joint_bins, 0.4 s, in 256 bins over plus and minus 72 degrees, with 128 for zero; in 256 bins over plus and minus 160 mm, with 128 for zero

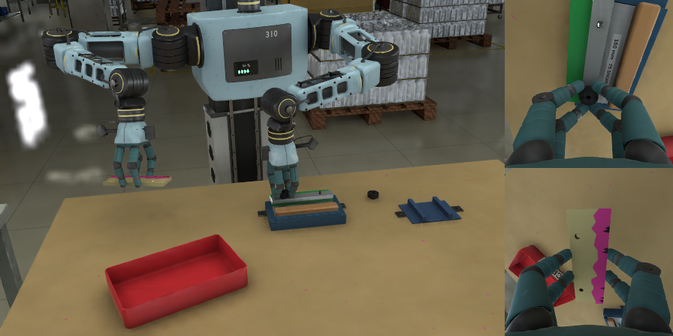R joints 76 109 -83 141 76 -74 -113, 333 -390 910, 23 -9 -97, -81 53 -24, 43, tips 18 -30 131, 19 30 131, -19 30 131, -19 -30 131. L joints 82 6 -96 88 82 -83 -102, 408 -55 842, 0 1 -100, 100 -8 -1, 9, tips 19 11 131, 19 -14 131, -19 -7 132, -19 7 132. Torso joints 661. Base. Camera 1438 -458 1412, -87 28 -42, 32 94 -5

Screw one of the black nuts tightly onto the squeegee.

128 128 128 128 128 128 128 66 128 128 128 128 128 128 128 128 128 128 128 128 130 128 126 128 130 130 58 0 128 124 127 128 133 126 128 131 126 128 125 126 129 128 128 128
